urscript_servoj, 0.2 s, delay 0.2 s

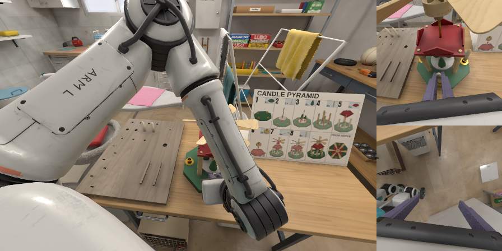R joints 50 124 -57 133 -75 75 -167, 222 -458 133, 0 0 -100, 1 -100 0, 128. L joints 118 -3 -126 121 80 -82 158, 402 99 84, 52 39 -76, 60 -80 0, 12. Torso joints 390. Base. Head 31 39. Camera 143 45 511, 66 40 -63, 52 -85 0
servoj([0.8783, 2.1639, -0.9955, 2.3222, -1.3128, 1.3038, -2.9181]) # right
rq_move(0) # right
servoj([2.0604, -0.0581, -2.1964, 2.1140, 1.3909, -1.4230, 2.7562]) # left
rq_move(230) # left
set_torso([0.390])
set_base([0.000, 0.000, 0.0000])
set_head([0.5472, 0.6801])

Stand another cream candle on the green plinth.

servoj([0.8780, 2.1631, -0.9948, 2.3217, -1.3128, 1.3044, -2.9176]) # right
servoj([2.0437, -0.0660, -2.2095, 2.1072, 1.3761, -1.4182, 2.7668]) # left
rq_move(254) # left
set_base([0.000, 0.000, -0.0002])
set_head([0.5446, 0.6797])
